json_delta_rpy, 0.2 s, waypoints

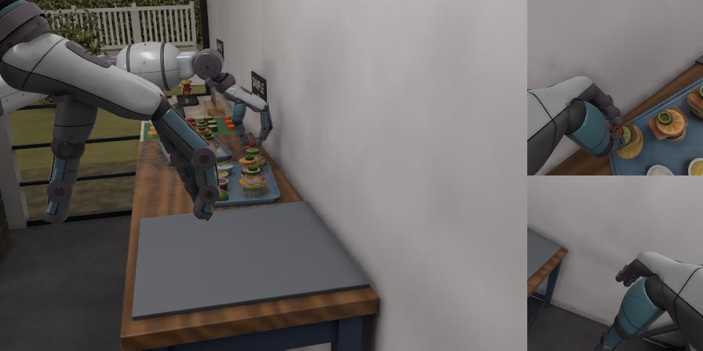R 582 -329 312, 1 0 -100, 100 0 1, 119, tips 21 -14 152, 30 130 154, 6 130 155. L 764 646 106, -1 0 -100, -100 0 1, 15, tips 22 -38 153, 34 -74 155, 9 -74 154. Camera 679 -805 496, 7 94 -33, 100 -9 -3

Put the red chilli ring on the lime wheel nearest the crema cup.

{"right": {"position": {"x": 0.0, "y": 0.1, "z": 0.0}, "thumb": {"thumb_x": -0.1, "thumb_y": 0.1, "thumb_z": 0.0}, "index": {"index_x": 0.0, "index_y": -0.1, "index_z": 0.0}, "middle": {"middle_x": 0.0, "middle_y": -0.1, "middle_z": 0.0}}, "left": {"position": {"x": 0.7, "y": -0.1, "z": -7.4}, "grip": 0.00, "thumb": {"thumb_x": 0.8, "thumb_y": -3.4, "thumb_z": -1.0}, "index": {"index_x": -0.5, "index_y": 2.7, "index_z": -0.8}, "middle": {"middle_x": -0.1, "middle_y": 0.6, "middle_z": -0.1}}}
